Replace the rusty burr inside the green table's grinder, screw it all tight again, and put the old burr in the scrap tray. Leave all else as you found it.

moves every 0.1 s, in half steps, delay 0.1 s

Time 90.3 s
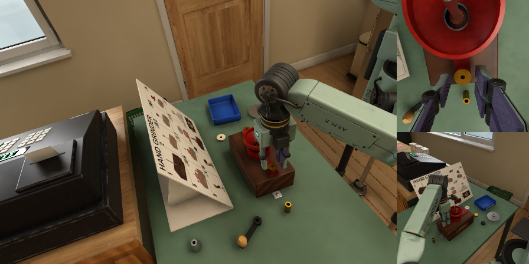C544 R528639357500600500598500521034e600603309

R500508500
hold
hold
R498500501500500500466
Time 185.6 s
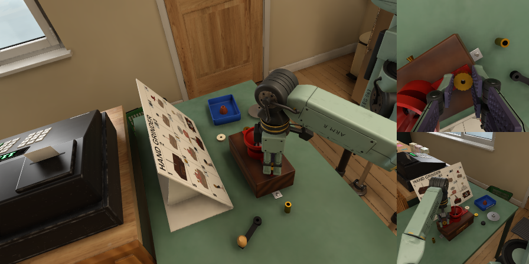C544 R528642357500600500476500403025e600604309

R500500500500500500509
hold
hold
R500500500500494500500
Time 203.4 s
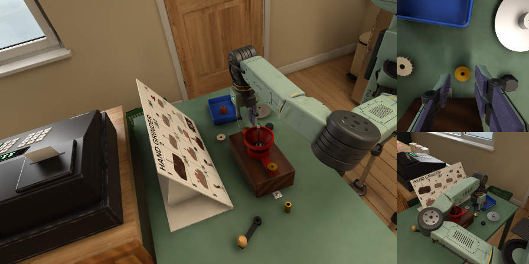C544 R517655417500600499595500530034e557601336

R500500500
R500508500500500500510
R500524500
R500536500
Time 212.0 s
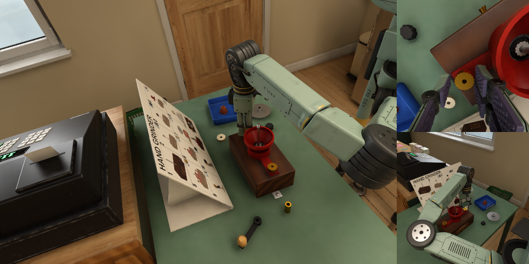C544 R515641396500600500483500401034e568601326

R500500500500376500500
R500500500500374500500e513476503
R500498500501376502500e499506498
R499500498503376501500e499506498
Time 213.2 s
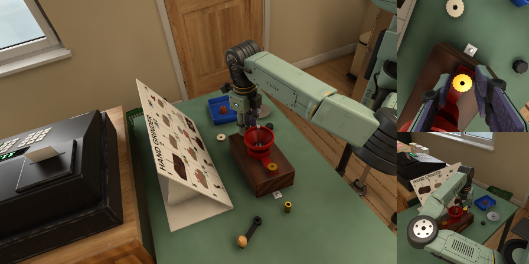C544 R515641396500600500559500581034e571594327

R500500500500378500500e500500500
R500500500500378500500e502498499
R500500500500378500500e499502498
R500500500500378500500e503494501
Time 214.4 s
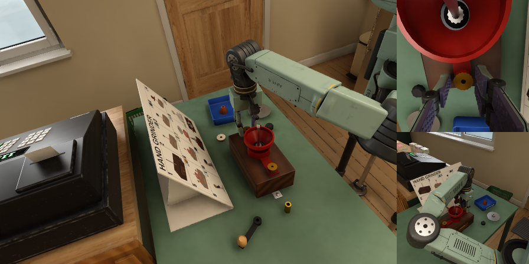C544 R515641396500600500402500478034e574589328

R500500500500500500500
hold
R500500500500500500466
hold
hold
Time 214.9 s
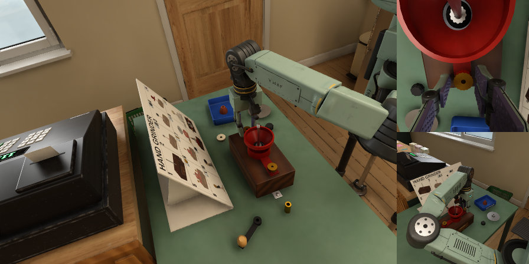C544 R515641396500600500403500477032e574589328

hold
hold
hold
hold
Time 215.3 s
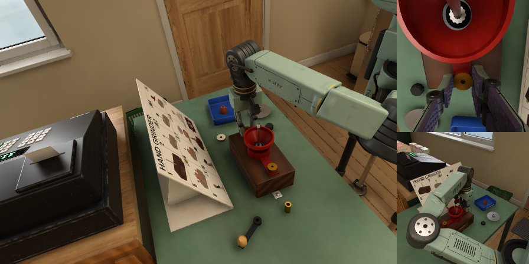C544 R515642396500600500403500477026e574589328

hold
R500500500500506500500
R500500500500534500500e490522494
R500500500500570500500
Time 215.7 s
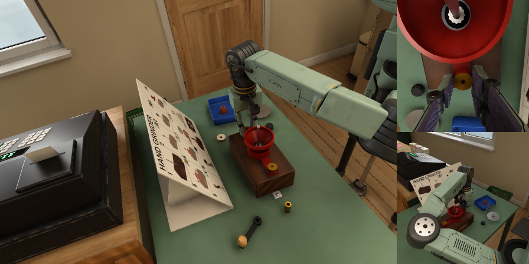C544 R515642396500600500402500481025e574589328

R500500500500598500500
R500500500500614500500
R500500500500620500500e477550494
R500500500500626500500
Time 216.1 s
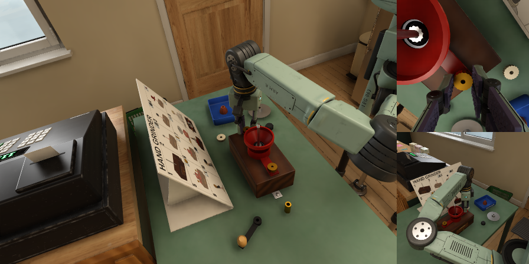C544 R515642396500600500414500551025e570597326

R500500500500622500500e494518496
R500500500500624500500e504496498
R498500501500624500500e502496499
R498500501500624500500e502498499
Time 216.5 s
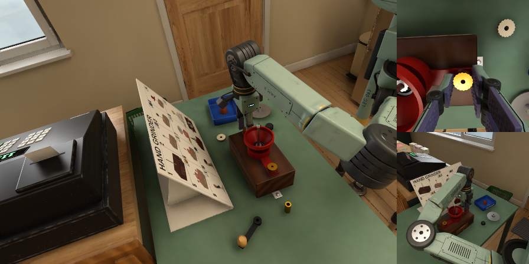C544 R515642396500600500486500599025e568602326

R498500501500624500500e500502500
R498500501500624500500e504492500
R498500501500622500500
R498500501500626500500e500498500
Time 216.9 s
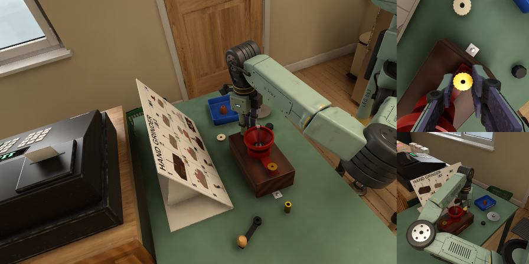C544 R515642396500600500568500574025e568602326

R499500503500626500500e497506499
R499500503500624500500e502496499
R499500503500626500500e500500500
R499500503500626500500e504492500
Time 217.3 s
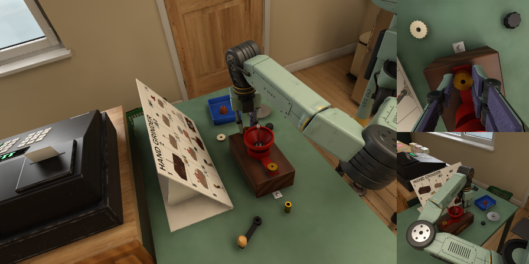C544 R515642396500600499600500492025e567602326

R501500502500622500500e498504501
R501500502500622500500e500500500
R501500502500622500500e497506499
R501500502500624500500e500498500
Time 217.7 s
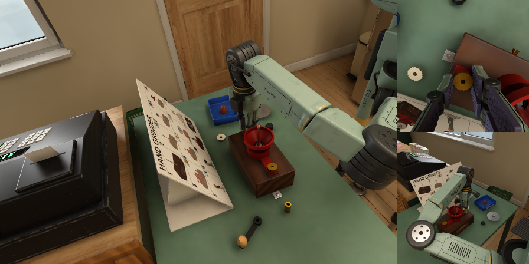C544 R515642396500600500557500418025e568602326

R501500502500624500500e503494501
R501500502500620500500e501496502
R501500502500608500500
R501500502500590500500
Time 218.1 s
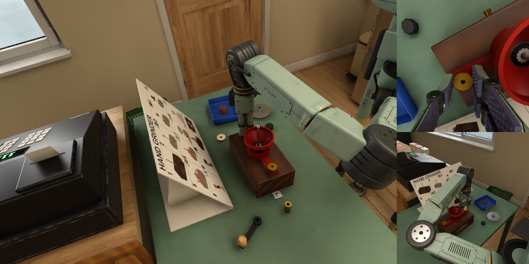C544 R515642396500600500473500404025e568602326

R501500502500554500500
R501500502500520500500
hold
hold
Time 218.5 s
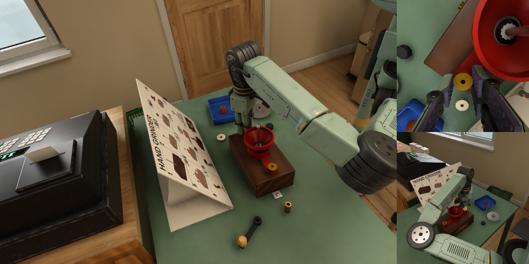C544 R515642396500600500443500418025e566606326

R500500500500500500514
R500500500500500500508
hold
hold
hold
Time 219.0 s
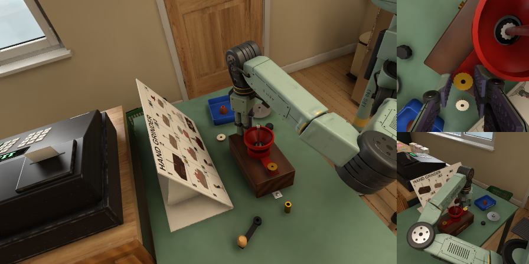C544 R515642396500600500443500418033e566606326

hold
R501500502500480500500
R501500502500448500500
R501498502500416500500e517460503
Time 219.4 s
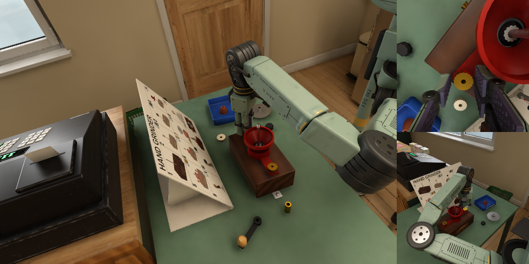C544 R515642396500600500452500412033e566606326

R498500501500394500500
R498498501500382500500
R499500498500376500500
R500500500502376499500e512480501
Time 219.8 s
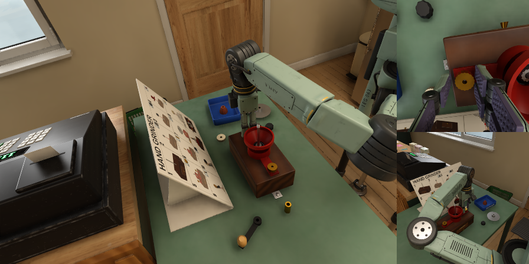C544 R515642396500600500527500404033e570597326

R500500500502376499500e504496498
R500500500500378500500e502500499
R500500500500378500500e500502500
R500500500500378500500e502498499
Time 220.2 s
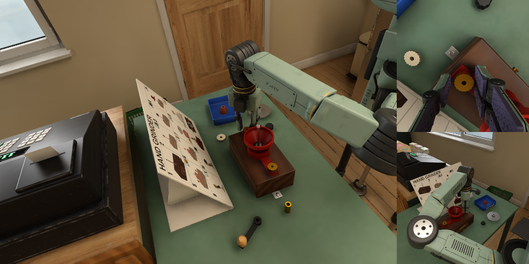C544 R515642396500600500592500460033e571594327

R499500498500374500500e499502498
R499500498500378500500e502498499
R500500500500376500500e502500499
R500500500500376500500e500500500
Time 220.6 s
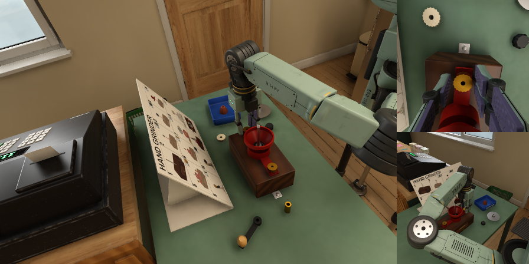C544 R515642396500600500588500547033e571594327

R500500500500378500500e502498499
R500500500500376500500e499504498
R502500499500376500500e499506498
R500500500500374500500e499504498
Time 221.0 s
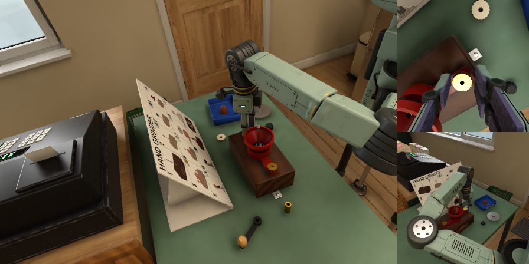C544 R515642396500600500518500598033e571594327

R500500500500378500500e497504499
R501500502500378500500e503496501
R501500502500376500500e500502500
R500500500500376500500e502498499
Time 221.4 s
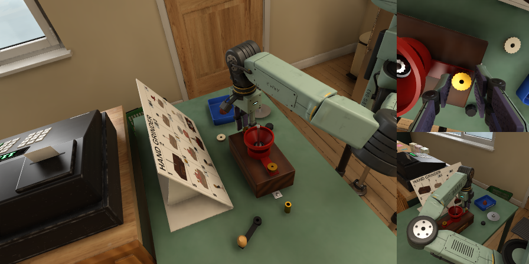C544 R515642396500600500435500576033e571594327

R500500500502378499500e498500501
R502500499500384500500e507486501
R501500497500400500500
R501500497500428500500
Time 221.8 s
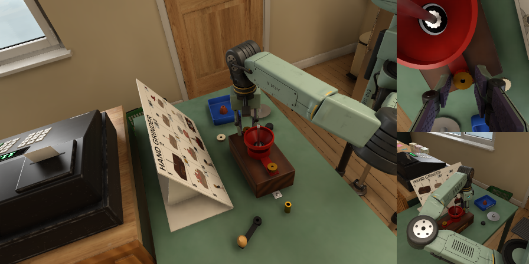C544 R515642396500600500400500500033e572593327

R500500500500466500500
hold
R498500501500500500500
hold
R500500500500500500467
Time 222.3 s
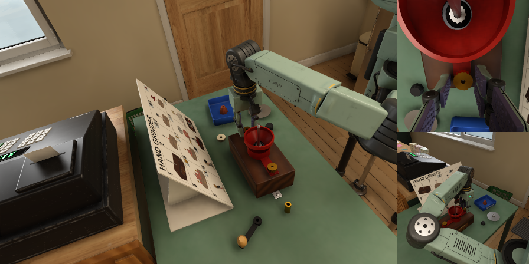C544 R515642396500600500403500477033e574589328

hold
hold
hold
hold
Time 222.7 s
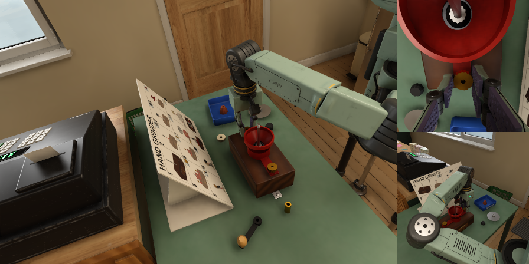C544 R515642396500600500403500477026e574589328

hold
hold
hold
R500500500500518500500
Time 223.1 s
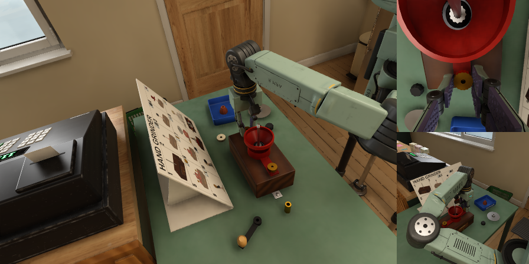C544 R515642396500600500403500477025e574589328

R500500500500552500500
R499500498500586500500
R499500498500610500500e477552489
R499500498500620500500
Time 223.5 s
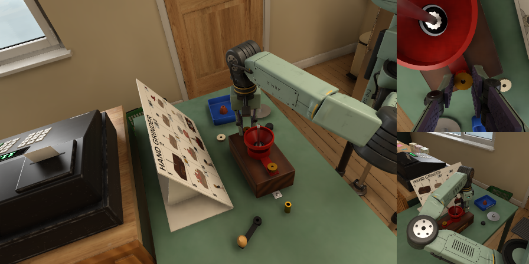C544 R515642396500600500402500520025e572593327

R499500498500624500500
R497500499500622500500e488524499
R497500499500622500500e491518500
R498500501500622500500e498502501
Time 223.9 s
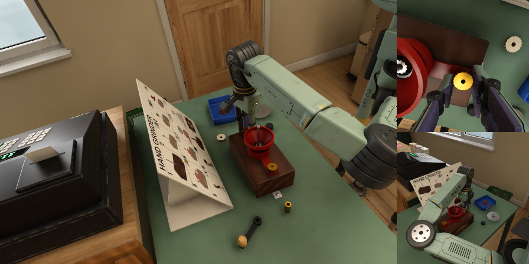C544 R516642396500600500454500589025e568602325

R498500501500626500500e498500501
R498500501500622500500e504488503
R498500501500626500500
R498500501500626500500e500500500
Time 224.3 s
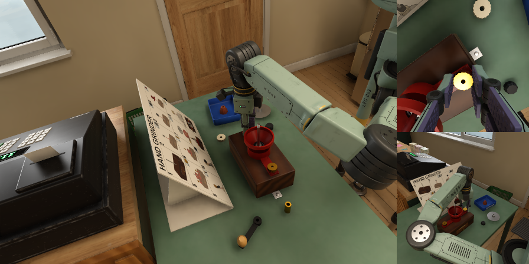C544 R515642396500600500540500592025e568602325

R499500503501626502500e498502501
R499500503501622502500e503494501
R499500503500622500500e499496503
R499500503500624500500e501494502
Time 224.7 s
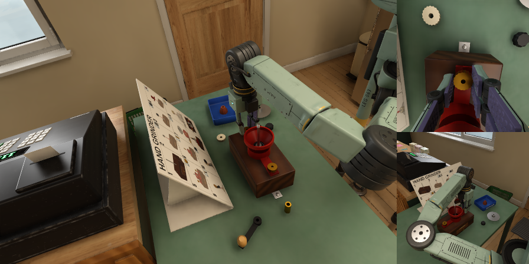C544 R515642396500600500597500526025e568603325

R499500503500624500500e500500500
R501500502500624500500e500500500
R501500502500622500500e499504498
R501500502500622500500e499504498
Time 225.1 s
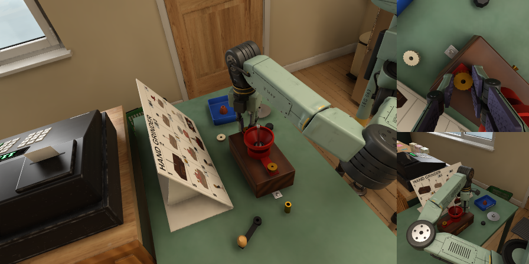C544 R515642396500600500580500441025e568602326

R501500502500624500500e504492500
R501500502500624500500e502498499
R501500502500624500500e502500499
R503500501500614500500e501504497
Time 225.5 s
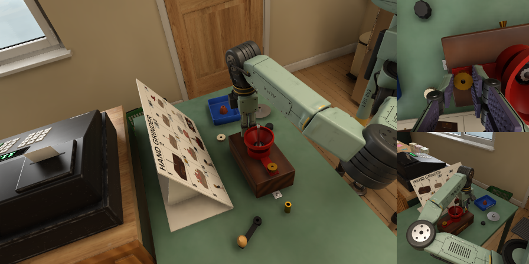C544 R515642396500600500505500400025e568602326

R503500501500602500500
R502500499500574500500
R502500499500536500500
hold
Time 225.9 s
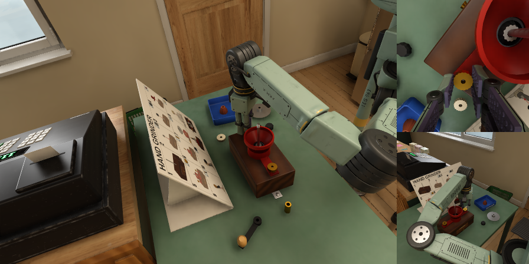C544 R515642396500600500444500417025e566605325

hold
R500500500500500500514
R500500500500500500509
hold
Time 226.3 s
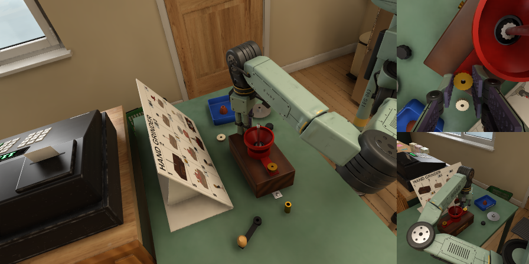C544 R515642396500600500443500418027e566605325

hold
R500500500500494500500
R501500502500464500500
R501500502500430500500
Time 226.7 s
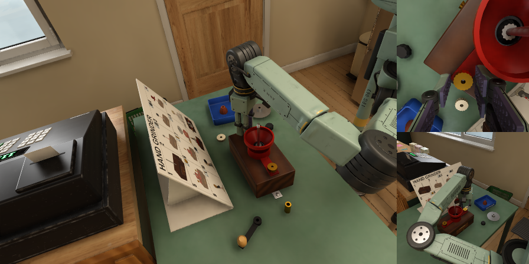C544 R515642396500600500447500415034e566605325

R499498503500402500500e517460503
R498498501500384500500
R499500498502378499500
R499500498502376499500e514474502
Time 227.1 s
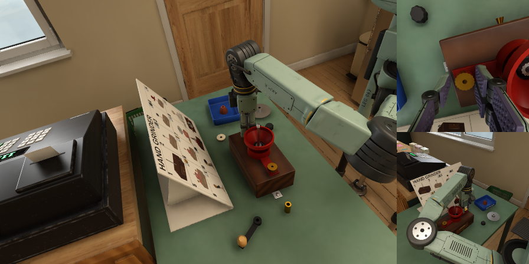C544 R515642396500600499517499401034e569598326

R500500500500378500500e508484503
R500500500500376500500e500500500
R500500500500376500500e501502497
R500500500500378500500e502498499
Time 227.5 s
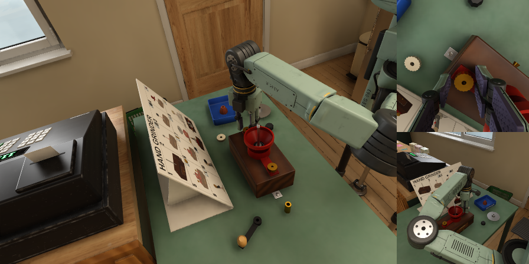C544 R515642396500600500587500451034e571594327

R500500500500376500500e500502500
R500500500500374500500e504498498
R500500500500378500500e499502498
R500500500500376500500e502498499
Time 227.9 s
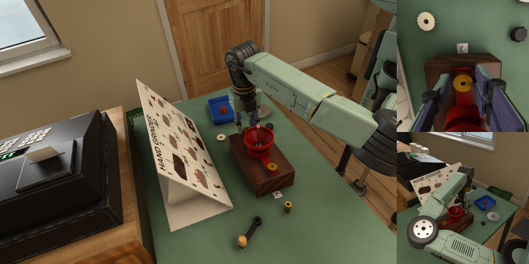C544 R515642396500600500593500537034e571594327

R500500500500376500500e500500500
R500500500500374500500e501502497
R500500500500376500500e502498499
R500500500500376500500e501504497
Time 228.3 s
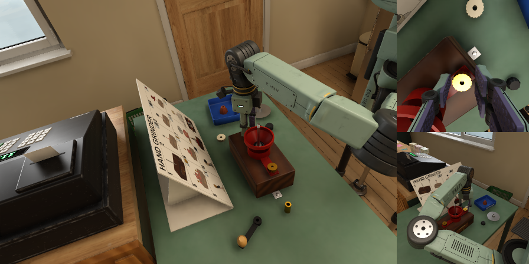C544 R515642396500600500529500596034e571594327

R500500500500376500500e504498498
R500500500500378500500e502500499
R502500499500378500500e502500499
R500500500500378500500e502498499
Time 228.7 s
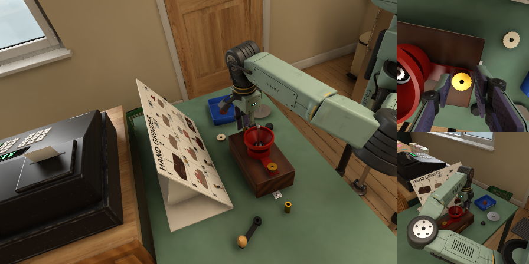C544 R515642396500600500444500583034e571594327

R500500500500374500500e497504499
R500500500500378500500e503494501
R500500500500392500500
R502500499500410500500e511480504
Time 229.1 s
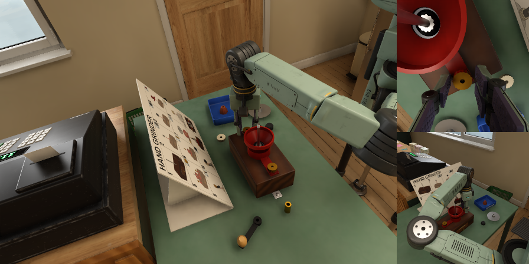C544 R515642396500600500400500510034e572594327

R502500499500446500500
R500500500
hold
hold
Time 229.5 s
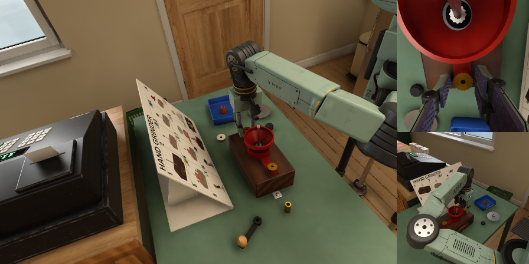C544 R515642396500600500403500477034e573591327

R500500500500500500466
hold
hold
hold
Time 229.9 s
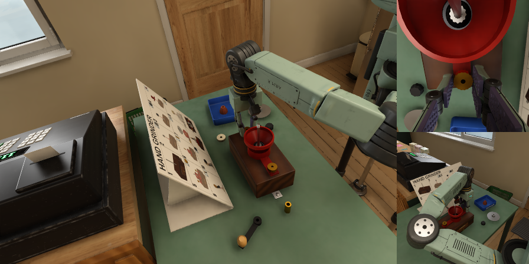C544 R515642396500600500403500477026e573591327

hold
hold
hold
hold
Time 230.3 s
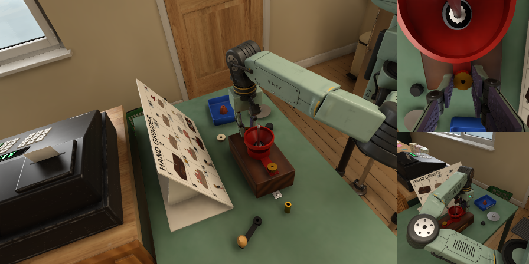C544 R515642396500600500403500477025e573590327

R500500500500506500500
R500500500500528500500
R500500500500554500500e488530493
R500500500500586500500
